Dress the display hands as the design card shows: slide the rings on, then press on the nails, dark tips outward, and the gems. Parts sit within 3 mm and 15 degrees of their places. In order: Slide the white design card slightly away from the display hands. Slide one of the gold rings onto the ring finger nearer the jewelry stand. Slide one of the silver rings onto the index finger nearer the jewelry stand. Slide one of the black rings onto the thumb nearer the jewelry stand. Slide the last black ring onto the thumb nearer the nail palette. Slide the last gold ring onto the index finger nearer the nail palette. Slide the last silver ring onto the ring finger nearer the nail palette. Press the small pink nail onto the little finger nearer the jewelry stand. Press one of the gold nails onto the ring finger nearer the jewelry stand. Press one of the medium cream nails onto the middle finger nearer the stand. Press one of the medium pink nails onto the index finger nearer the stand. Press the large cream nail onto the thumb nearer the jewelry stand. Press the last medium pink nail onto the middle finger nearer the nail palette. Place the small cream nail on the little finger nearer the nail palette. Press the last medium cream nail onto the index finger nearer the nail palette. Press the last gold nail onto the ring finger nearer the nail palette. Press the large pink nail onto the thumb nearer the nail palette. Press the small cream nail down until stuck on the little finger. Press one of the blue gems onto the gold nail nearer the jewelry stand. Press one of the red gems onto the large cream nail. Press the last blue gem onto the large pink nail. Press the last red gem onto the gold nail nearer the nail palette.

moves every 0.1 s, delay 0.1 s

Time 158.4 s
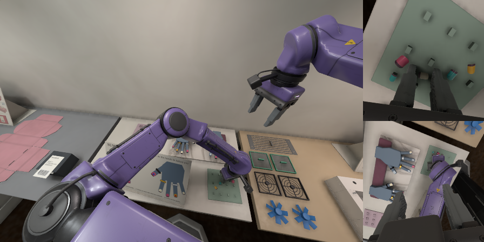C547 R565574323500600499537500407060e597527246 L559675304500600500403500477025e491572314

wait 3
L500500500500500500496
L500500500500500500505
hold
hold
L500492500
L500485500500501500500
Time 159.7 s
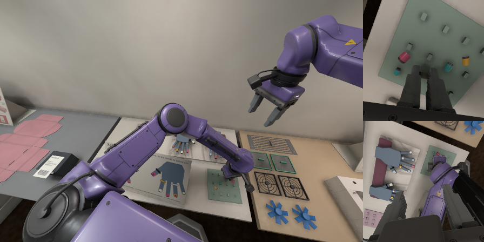C547 R565574323500600499537500407060e597527246 L559669305499600500401499485014e490569315

L494470511500543503500e485493510
L492471515501546503500e483495511
L489476521501546503500e483499512
L487481524501546503500e482501512
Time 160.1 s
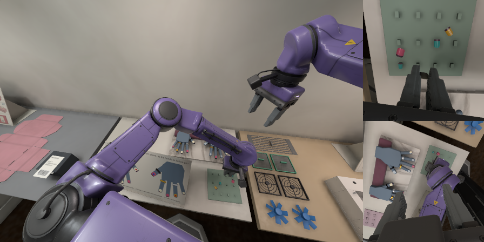C547 R565574323500600500537500407060e597527246 L557659308497600501406497534014e485566318

L486488529502546503500e481503512
L485493530502546503500e480506512
L484497531503546502500e477508513
L484499531503545502500e475510513
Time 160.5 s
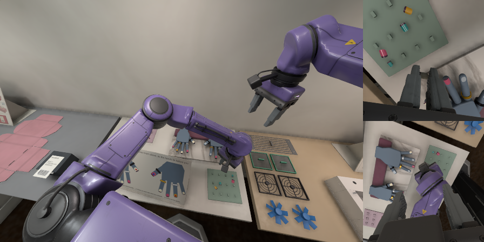C547 R565574323500600500537500407060e597527246 L552655318496600506438493578014e478567322

L483501531503546501500
L484502531503546501500
L485505529503546501500e474511510
L487506526504544500500e475514509
